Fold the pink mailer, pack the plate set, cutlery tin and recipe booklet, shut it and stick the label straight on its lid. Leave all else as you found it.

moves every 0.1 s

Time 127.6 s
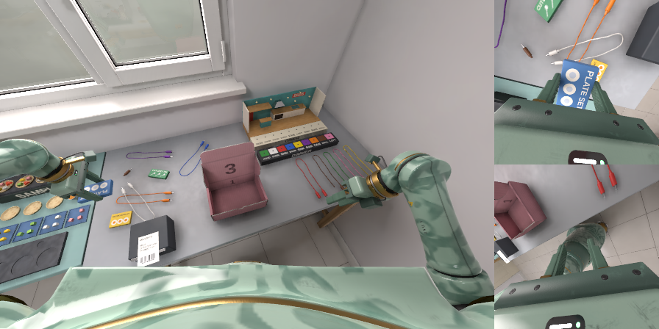C554 R571624302463592508593537501040e606602233 L373631313505600508534505406057e364546243 E500554

hold
hold
L521501495500492500500
L543502491499485499500
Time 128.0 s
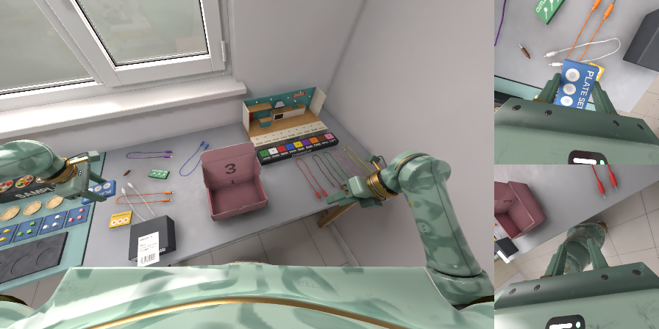C554 R571624302463592508593537501040e606602233 L379632312504600508541506409057e364546243 E500554

L553502488499482499500
L553502488499482499500
L553502488499481499500
L552502488499481498500
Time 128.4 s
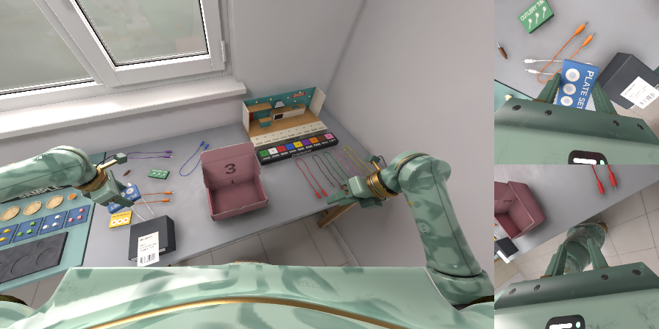C554 R571624302463592508593537501040e606602233 L401633307503600509564505423057e365550245 E500554

L552502488499481498500
L552503488499481499500
L552503489499481499500
L552502489499481499500
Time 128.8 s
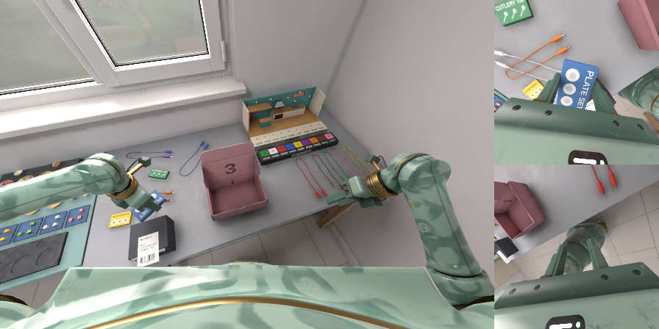C554 R571624302463592508593537501040e606602233 L423634302502600509582504443057e368559251 E500554

L552502489499482499500
L552502489499482499500
L551503491499481499500
L551502494499481499500
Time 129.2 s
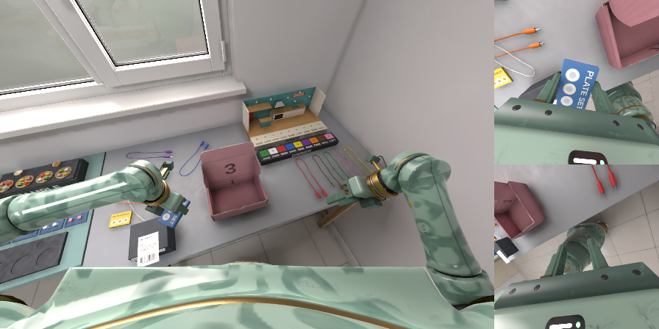C554 R571624302463592508593537501040e606602233 L445635299500600509594502467057e378573262 E500554

L551502498499481499500
L551502502499481499500
L551503506499481499500
L551503510499481499500
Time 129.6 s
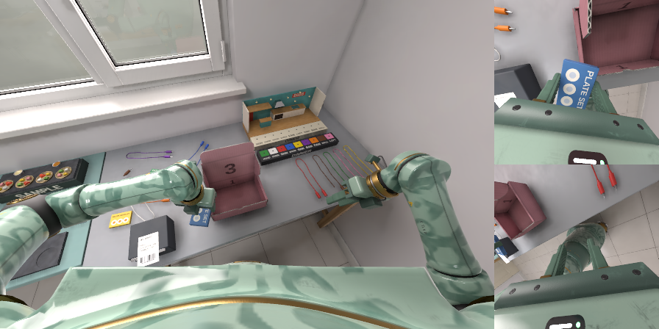C554 R571624302463592508593537501040e606602233 L466636300499600508600501494057e395584276 E500554

L551502513499481499500
L551502515500481498500
L551502515500481499500
L547501514500483499500
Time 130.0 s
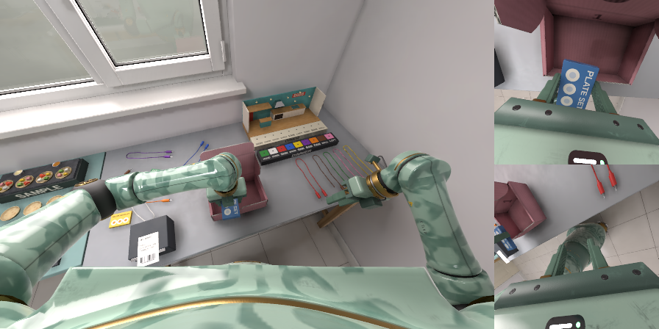C554 R571624302463592508593537501040e606602233 L485638306498600507598501518057e416587287 E500554

L530500509500489499500
L510500503
L500500500
hold
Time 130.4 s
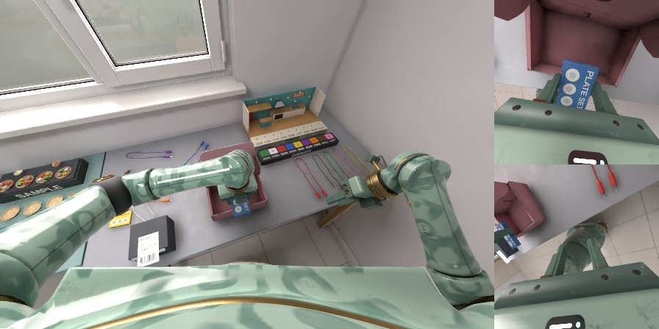C554 R571624302463592508593537501040e606602233 L493638309498600507596500527057e424588290 E500554

L499501502
L495510514
L491519527500499500500
L490525530
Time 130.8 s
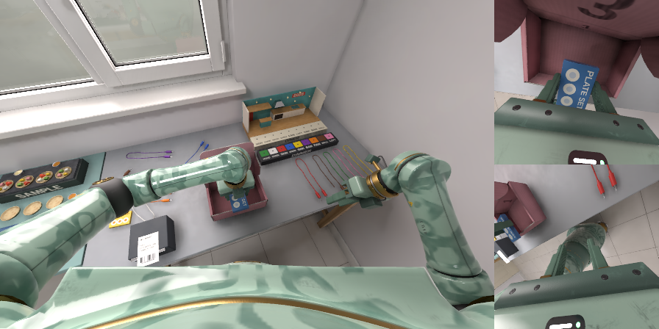C554 R571624302463592508593537501040e606602233 L491643316498600506596500528057e424589289 E500554

L492526527
L495528518
L497529510
L498530505501499499500
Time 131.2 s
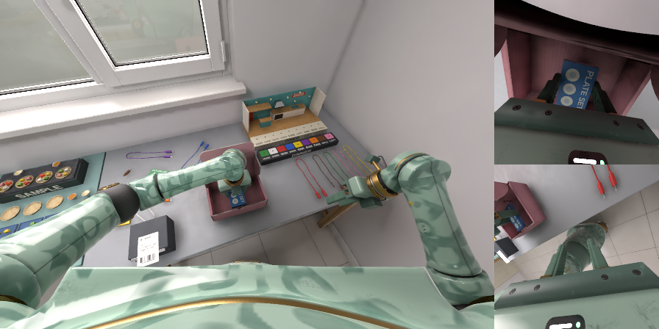C554 R571624302463592508593537501040e606602233 L488655322498600506596501528057e426592287 E500554

L499529502
L500522501
L500514500
L500506500
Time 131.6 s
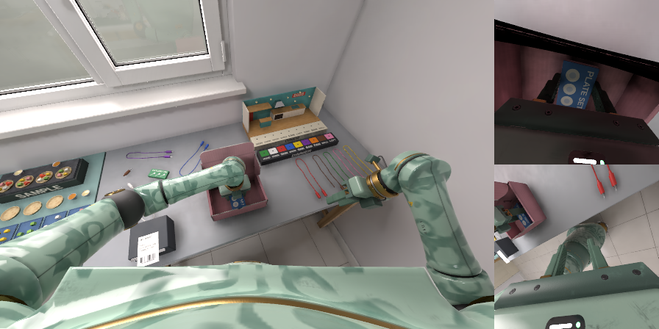C554 R571624302463592508593537501040e606602233 L488664323498600507596500529057e428595284 E500554

L500503500500500500514
L500501500
L500499500
L500498500
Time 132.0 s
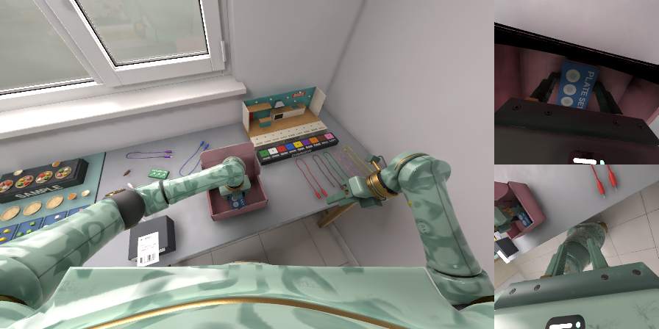C554 R571624302463592508593537501040e606602233 L488664323498600506596500529071e428595284 E500554

hold
hold
hold
L500486498
L501472496502500501500
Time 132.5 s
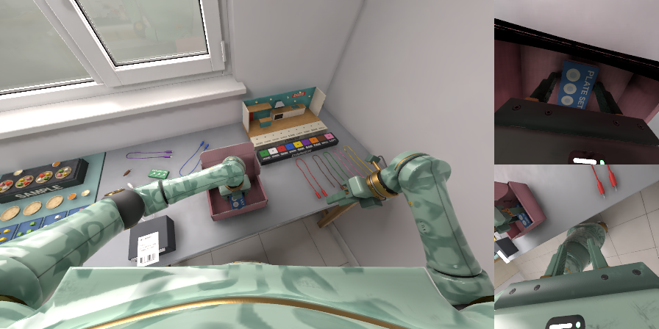C554 R571624302463592508593537501040e606602233 L488662322498600507596500529071e427594284 E500554

L501466494507500502500
L501467490510500503500
L499468485511500504500
L496470480510500504500
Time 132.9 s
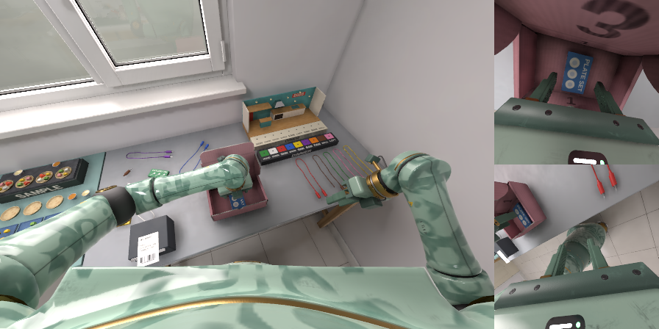C554 R571624302463592508593537501040e606602233 L489648319495598519596500529071e424592285 E500554

L489474471
L481478465502501501512
L470484468500503501500
L460490475500504501517
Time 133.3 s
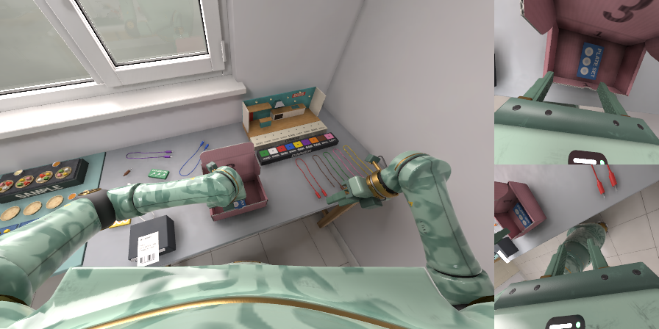C554 R571624302462592508593538501040e606602233 L482638307494597525596499527083e414591282 E500554

L452495482500505501500
L448497487500506501513
L447498494499506500500
L449499501499506500500
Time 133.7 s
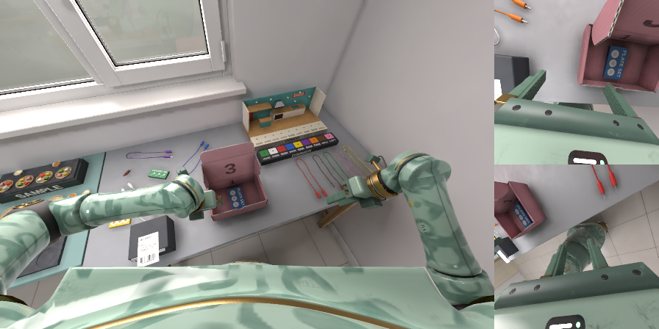C554 R571624302462592508593538501040e606602233 L464636301495597526598500520110e393585272 E500554

L452500511500507500500
L454500519500507501500
L457499528500506501500
L459499534500506500500
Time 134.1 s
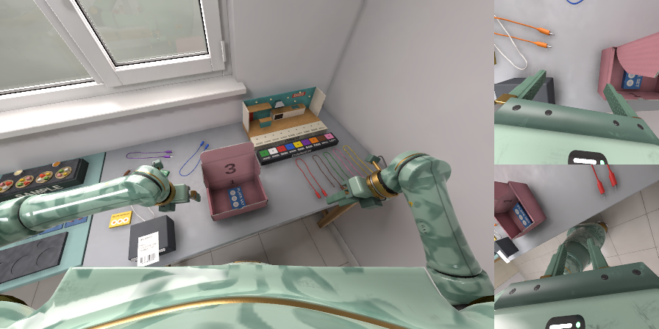C554 R571624302463592508593538501040e606602233 L441636308497597525600500509110e379573263 E500554

L459500536501506500500
L458500537501507500500
L459500536501507500500
L459499537501507500500
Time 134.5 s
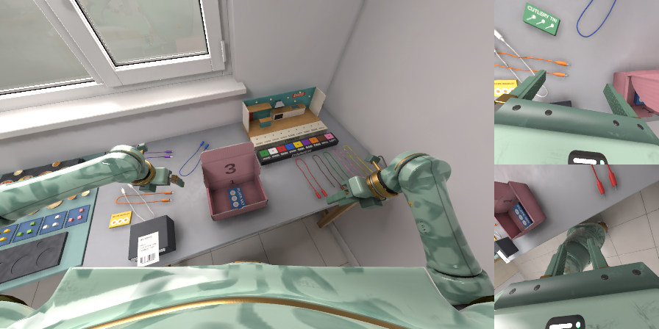C554 R571624302463592508593537501040e606602233 L426636322500597526600500501110e374566260 E500554

L459500536500507500500
L460499537500506500500
L460500536501506501500
L462502535501506501500
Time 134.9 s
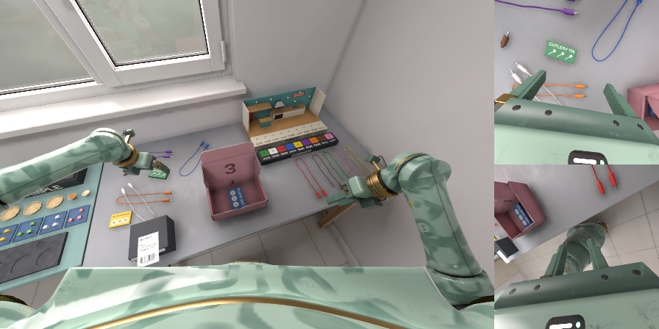C554 R571624302463592508593537501040e606602233 L409636337503597525600499492110e374564263 E500554

L469510528501505501500
L479519522501504500500
L490530513
L498535507
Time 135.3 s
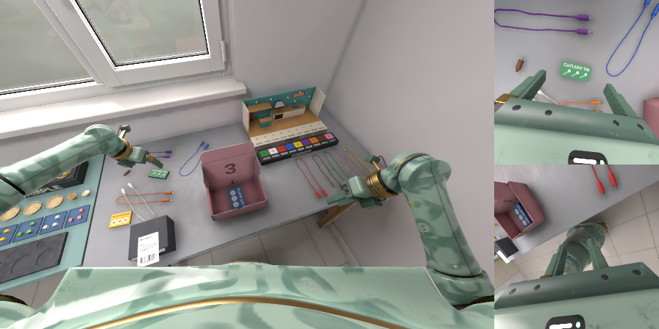C554 R571624302463592508593537501040e606602233 L397644348505597525599499485110e379568268 E500554

L501525502
hold
L501501499500500501500
hold
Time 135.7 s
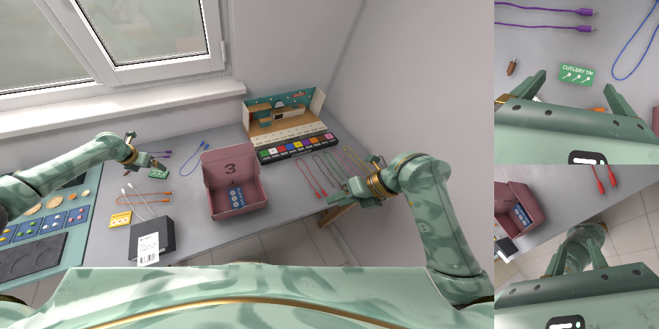C554 R571624302463592508593537501040e606602233 L397650349504597525599500485110e381572269 E500554

hold
L501515502
L502529503500501500497
L503533504
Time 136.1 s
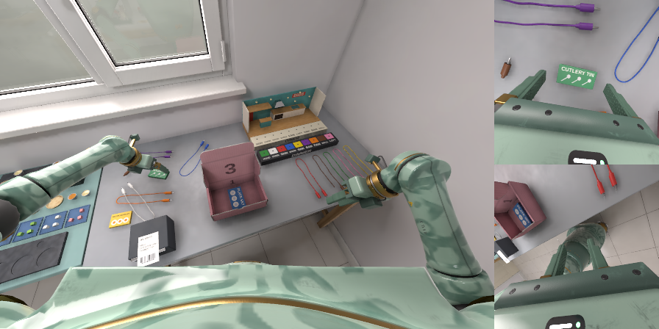C554 R571624302463592508593537501040e606602233 L397656350504597525599500484110e384575271 E500554

L502529504500501500496
L501520503501500500496
L501511502
L501506501
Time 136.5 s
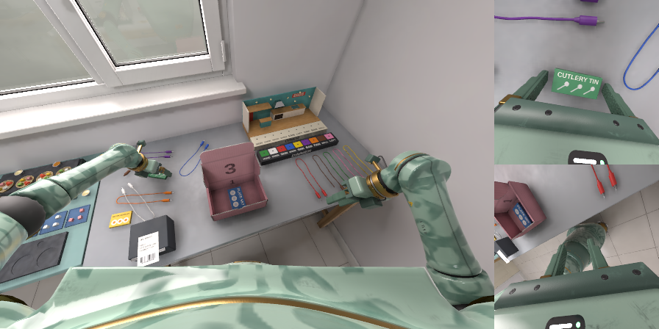C554 R571624302463592508593537501040e605602233 L397664351504597526599501484103e388579273 E500554

L500506501499500500496
L500505501499501499500
L501505501500501499496
hold
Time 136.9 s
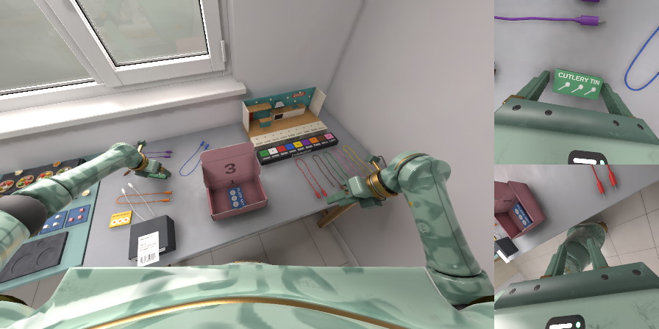C554 R571624302463592508593538501040e605602233 L397664351503597525599501484097e389579274 E500554

L502505500500500499496
hold
L502505501500500499496
hold
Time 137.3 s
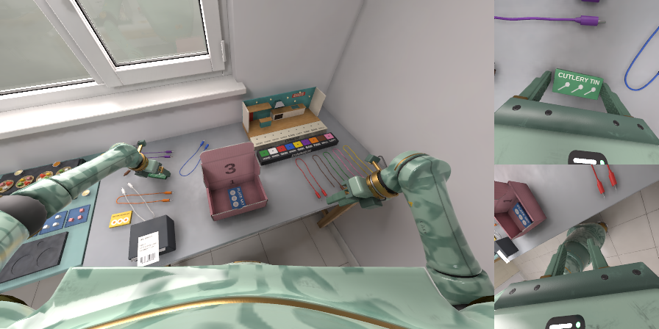C554 R571624302463592508593538501040e605602233 L397664351503597525599501484091e389579274 E500554

L502505501500501499496
hold
L502505500500500499496
hold
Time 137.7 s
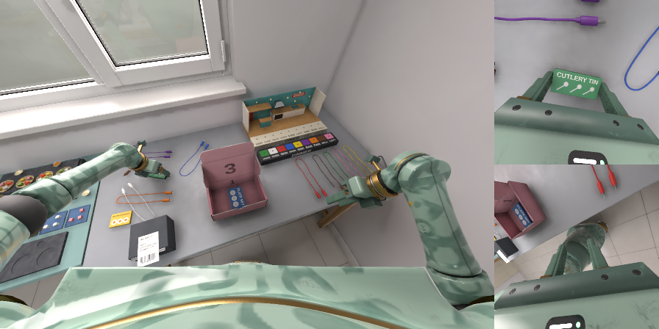C554 R571624302463592508593537501040e605602233 L397664351503597525599501483085e389579274 E500554

L502505500500500499496
hold
L502505500500501499496
hold
L502503500500500499505
L502494498
